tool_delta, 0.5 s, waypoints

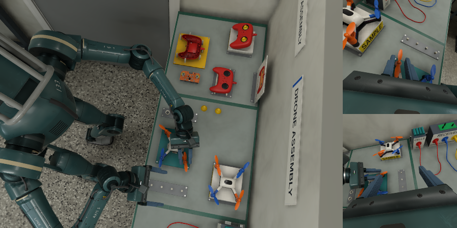R -44 1055 75, 74 67 -9, -11 -1 -99, 99. L 46 1195 193, 5 68 -73, -100 -1 -8, 26. Base. Camera 1253, -1 95 31, 100 1 0

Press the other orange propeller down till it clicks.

L486526448520498480503 B500500500
